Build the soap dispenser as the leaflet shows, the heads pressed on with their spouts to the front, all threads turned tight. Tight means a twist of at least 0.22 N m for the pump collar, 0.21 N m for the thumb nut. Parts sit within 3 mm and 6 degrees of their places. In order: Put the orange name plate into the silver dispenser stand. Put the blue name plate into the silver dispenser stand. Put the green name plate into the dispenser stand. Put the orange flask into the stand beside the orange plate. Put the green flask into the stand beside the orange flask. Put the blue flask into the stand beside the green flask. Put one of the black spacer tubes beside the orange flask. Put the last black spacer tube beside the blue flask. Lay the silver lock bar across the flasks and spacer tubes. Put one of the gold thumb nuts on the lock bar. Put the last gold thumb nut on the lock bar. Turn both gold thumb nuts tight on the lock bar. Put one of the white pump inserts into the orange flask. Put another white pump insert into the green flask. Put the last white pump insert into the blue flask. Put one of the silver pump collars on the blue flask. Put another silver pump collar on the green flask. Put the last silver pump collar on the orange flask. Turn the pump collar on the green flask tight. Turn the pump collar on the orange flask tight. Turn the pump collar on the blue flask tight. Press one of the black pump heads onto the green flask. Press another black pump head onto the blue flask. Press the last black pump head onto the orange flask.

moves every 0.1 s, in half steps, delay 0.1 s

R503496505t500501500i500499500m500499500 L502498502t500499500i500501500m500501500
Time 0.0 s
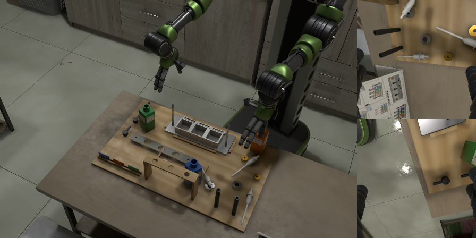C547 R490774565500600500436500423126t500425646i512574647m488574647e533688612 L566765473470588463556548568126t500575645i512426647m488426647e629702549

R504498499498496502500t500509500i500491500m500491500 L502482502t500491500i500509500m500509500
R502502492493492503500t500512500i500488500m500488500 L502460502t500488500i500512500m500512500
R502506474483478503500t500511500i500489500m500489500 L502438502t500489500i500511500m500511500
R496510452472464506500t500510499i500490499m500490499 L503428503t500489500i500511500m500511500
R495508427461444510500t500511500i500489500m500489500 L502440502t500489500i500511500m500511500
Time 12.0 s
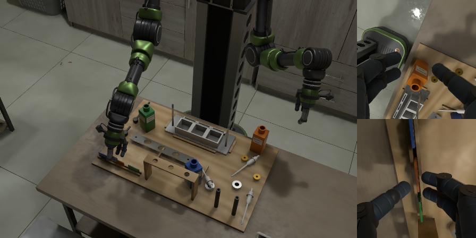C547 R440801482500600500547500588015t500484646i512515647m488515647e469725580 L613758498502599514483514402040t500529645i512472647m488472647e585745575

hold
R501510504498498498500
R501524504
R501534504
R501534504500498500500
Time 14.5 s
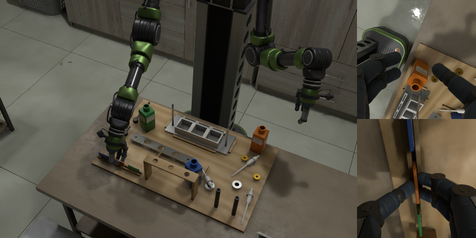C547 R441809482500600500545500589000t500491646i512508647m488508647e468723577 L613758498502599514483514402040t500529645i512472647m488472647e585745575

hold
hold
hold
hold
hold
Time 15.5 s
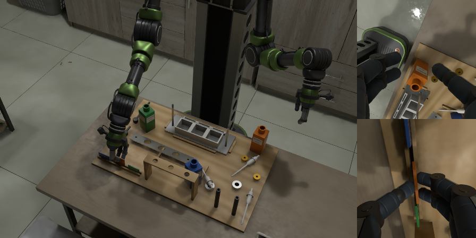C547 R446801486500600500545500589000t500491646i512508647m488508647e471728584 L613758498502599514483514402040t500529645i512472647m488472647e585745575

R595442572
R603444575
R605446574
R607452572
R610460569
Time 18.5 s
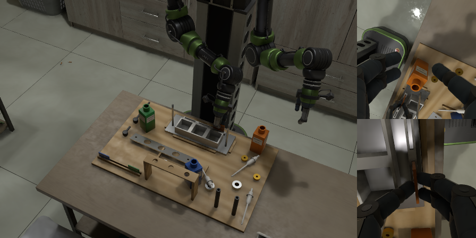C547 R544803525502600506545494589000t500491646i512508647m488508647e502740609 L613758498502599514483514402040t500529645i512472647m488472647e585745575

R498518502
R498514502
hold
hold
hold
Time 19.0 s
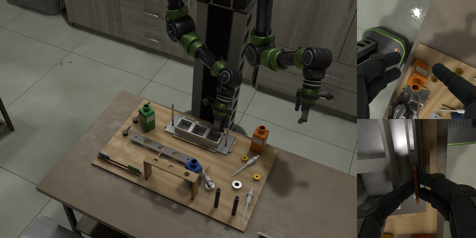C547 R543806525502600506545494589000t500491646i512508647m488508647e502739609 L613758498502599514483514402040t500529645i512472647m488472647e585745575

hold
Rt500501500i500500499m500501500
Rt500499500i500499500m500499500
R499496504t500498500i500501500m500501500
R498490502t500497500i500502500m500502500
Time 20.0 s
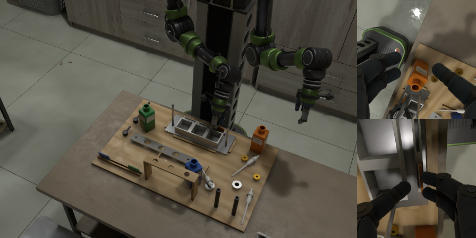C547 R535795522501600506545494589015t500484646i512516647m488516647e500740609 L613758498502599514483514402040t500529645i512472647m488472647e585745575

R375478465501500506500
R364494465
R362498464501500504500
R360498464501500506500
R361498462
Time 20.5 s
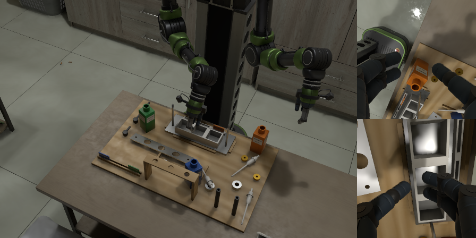C547 R510793514498600507546495589015t500484646i512516647m488516647e492741609 L613758498502599514483514402040t500529645i512472647m488472647e585745575

R362500464499500506500
R363500462499500506500
R362500464499500506500
R361500462499500506500
R362502464499500506500
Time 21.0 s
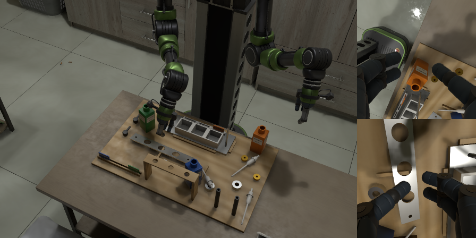C547 R477794505494600507546497589015t500484646i512516647m488516647e485740604 L613758498502599514483514402040t500529645i512472647m488472647e585745575

R362506464501500506500
R363510462501500506500
R363514462499500506500
R365520463499500506500
R367522463499500506500
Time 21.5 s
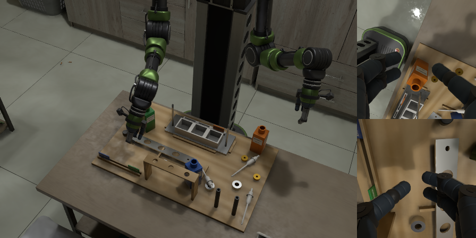C547 R448797497490599507546498589015t500484646i512516647m488516647e477736595 L613758498502599514483514402040t500529645i512472647m488472647e585745575

R369526464499500506500
R376524467499500506500
R401520475499500506500
R430514483
R463506492
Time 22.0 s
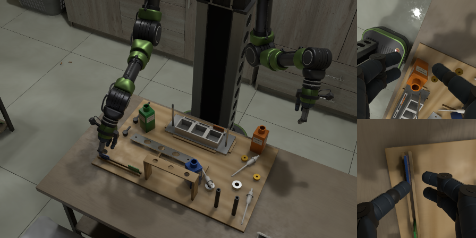C547 R427802491487599508546499589015t500484646i512516647m488516647e467727584 L613758498502599514483514402040t500529645i512472647m488472647e585745575

hold
R498498502
hold
hold
hold
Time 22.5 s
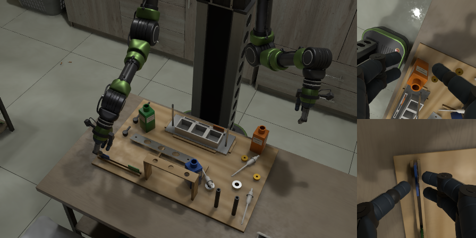C547 R425802490487599507546500589015t500484646i512516647m488516647e466726583 L613758498502599514483514402040t500529645i512472647m488472647e585745575

hold
R500510502
R499522504
R501532504
R501534504
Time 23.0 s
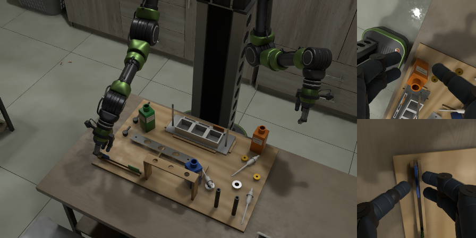C547 R425806490487599507546500589015t500484646i512516647m488516647e465726582 L613758498502599514483514402040t500529645i512472647m488472647e585745575

R501528504
R500520502
hold
hold
hold
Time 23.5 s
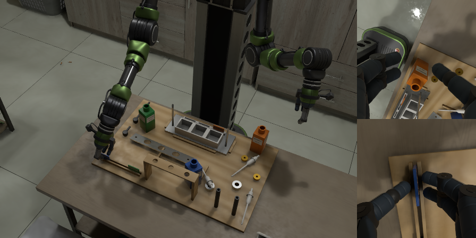C547 R425809490487599507546500589015t500484646i512516647m488516647e465724580 L613758498502599514483514402040t500529645i512472647m488472647e585745575

hold
Rt500507500i500492500m500492500
hold
hold
Rm500497499
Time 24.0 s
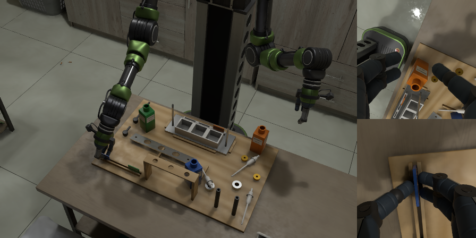C547 R425809490487599507546500589003t500489646i512509647m488509647e465724580 L613758498502599514483514402040t500529645i512472647m488472647e585745575

Rt500502499
Rt500503499i500498499m500498499
Rt500505498i500498498m500498498
Rt500505498i500497498m500497498
Rt500506498i500497498m500496498
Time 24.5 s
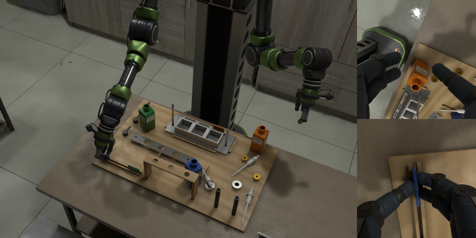C547 R425809490487599507546500589001t500491645i512509646m488509646e465724580 L613758498502599514483514402040t500529645i512472647m488472647e585745575

Rt500505498i500496498
Rm500495499
hold
hold
R501484504
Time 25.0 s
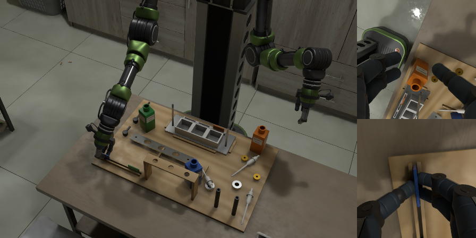C547 R425809490487599507546500589000t500491645i512509646m488508647e465724580 L613758498502599514483514402040t500529645i512472647m488472647e585745575

R505468507
R524448522
R547434539
R569426558502498500500
R580422566502498498500
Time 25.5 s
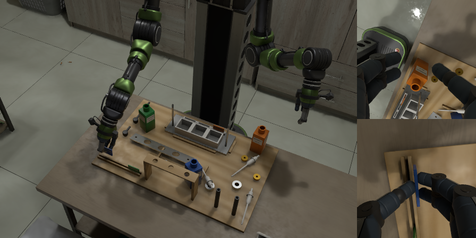C547 R431799495487599507546500589000t500491645i512509646m488508647e470732590 L613758498502599514483514402040t500529645i512472647m488472647e585745575

R587422570504498499500
R589424572505498497500
R593428573507496497500
R593430573
R595434572507496497500
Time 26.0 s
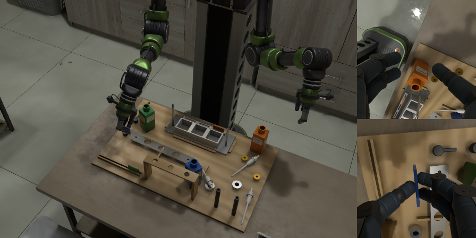C547 R450784510487599509544497590000t500491645i512509646m488508647e478740605 L613758498502599514483514402040t500529645i512472647m488472647e585745575

R597436572
R599440572505498497500
R601442573
R603448573
R603454571
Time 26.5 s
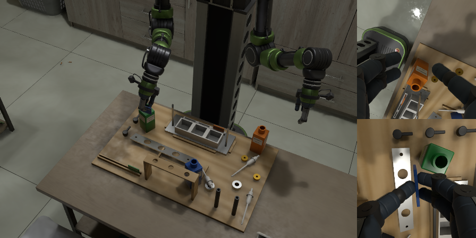C547 R472771525488599511542495591000t500491645i512509646m488508647e483744616 L613758498502599514483514402040t500529645i512472647m488472647e585745575

R600468567
R598484560
R591508552500502500500
R585528543498504500500
R578552535496504501500
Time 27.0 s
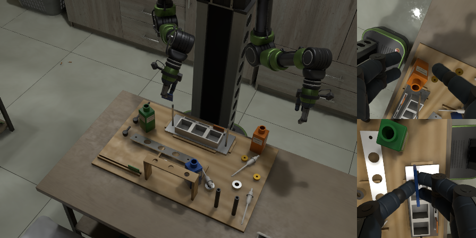C547 R494770537488599511543495590000t500491645i512509646m488508647e486745624 L613758498502599514483514402040t500529645i512472647m488472647e585745575

R574572526496504501500
R568592519496504501500
R563606513496504501500
R560612509
R554608507496502501500
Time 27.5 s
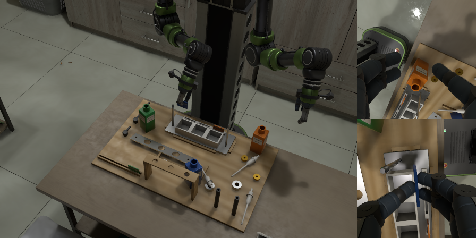C547 R507788540487599509546498589000t500491645i512509646m488508647e487745629 L613758498502599514483514402040t500529645i512472647m488472647e585745575

R543586507
R529558506
R515530505
R505512503
hold
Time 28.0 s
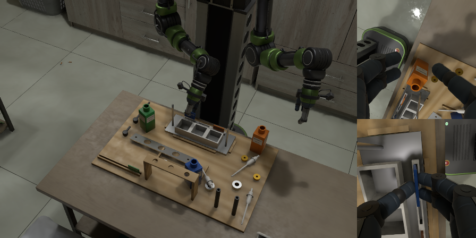C547 R513801541486599507546500589000t500491645i512509646m488508647e488745628 L613758498502599514483514402040t500529645i512472647m488472647e585745575

hold
hold
R500504500503500497500
R500508500506500493500
R500514500508500493500
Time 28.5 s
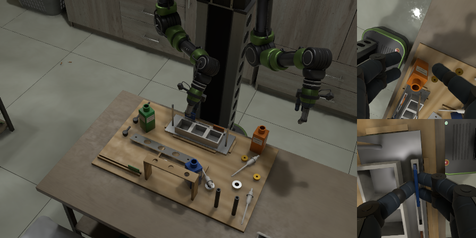C547 R513802541489599509546497589000t500491645i512509646m488508647e488745628 L613758498502599514483514402040t500529645i512472647m488472647e585745575

R500518500507498495500
R500520500
R498522500
R498518502
R498514502
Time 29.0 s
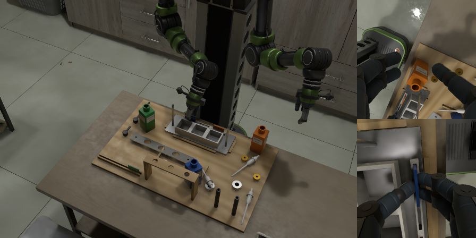C547 R513806540490599512545494589000t500491645i512509646m488508647e488745627 L613758498502599514483514402040t500529645i512472647m488472647e585745575

hold
hold
Rt500499501i500499501m500499500
Ri500498501
Rt500498501i500497501m500499499
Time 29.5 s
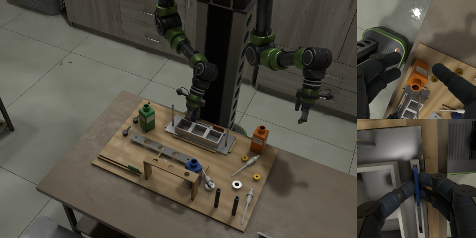C547 R513806540490599512545494589002t500491646i512510647m488509647e488745627 L613758498502599514483514402040t500529645i512472647m488472647e585745575

Rt500499500i500497500
Ri500499500m500499500
Ri500502499m500501500
Rt500498500i500503499m500502500
R500494502t500496500i500504499m500504500
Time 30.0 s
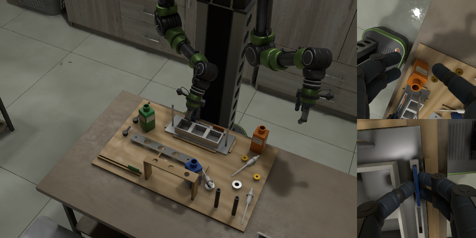C547 R513806540490599512545494589003t500491645i512511647m488511647e488745627 L613758498502599514483514402040t500529645i512472647m488472647e585745575

R498474502498500498500t500494500i500505500m500505500
R495450495497500495500t500491501i500505500m500505500
R486422479495502493500
R476402460495502493500t500497500i500501500
R467392446494502491500t500500499
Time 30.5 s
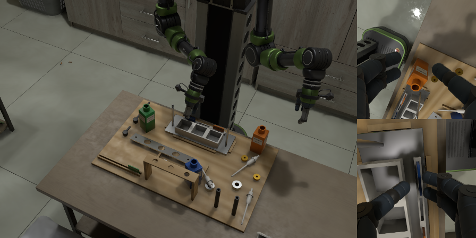C547 R512795537493599509546495589017t500482646i512516647m488516647e488745626 L613758498502599514483514402040t500529645i512472647m488472647e585745575

R458394438494500491500i500500499
R449410432492500490500t500501500
R440430426492500490500
R427456421492500490500
R416478416492500490500
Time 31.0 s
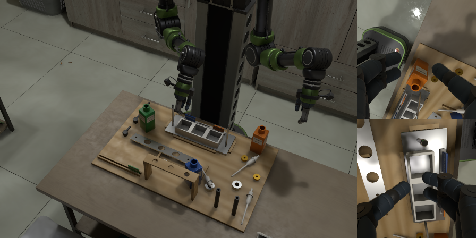C547 R499777520502600504545496589016t500483646i512516646m488516647e488743616 L613758498502599514483514402040t500529645i512472647m488472647e585745575

R408500415491500492500
R404514412491502492500
R405526410491502492500
R407534410492502490500
R410544413492500490500
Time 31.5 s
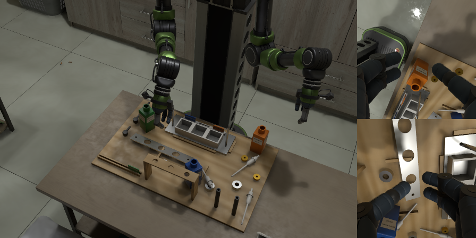C547 R479782500509600499546497589016t500483646i512516646m488516647e483740603 L613758498502599514483514402040t500529645i512472647m488472647e585745575

R414554414492500490500
R418562415490500492500
R420568415490502492500
R423570418490502492500
R430566424492500490500
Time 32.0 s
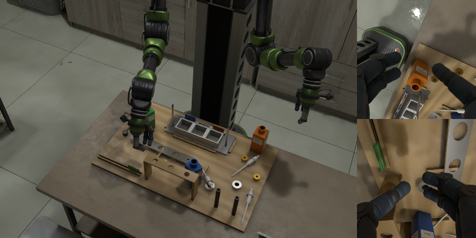C547 R462795481516599493546498589016t500483646i512516646m488516647e476732588 L613758498502599514483514402040t500529645i512472647m488472647e585745575

R445552441493500492500
R462536459493500494500
R481520482
hold
R500500502
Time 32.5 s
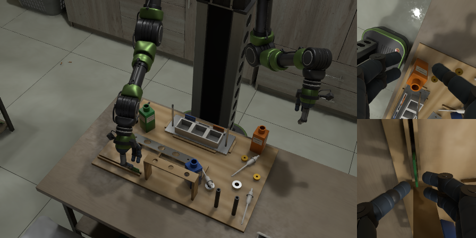C547 R456802474519598490546500589016t500483646i512516646m488516647e470723577 L613758498502599514483514402040t500529645i512472647m488472647e585745575

hold
R500498502
R500500502
R500510502
R499522504
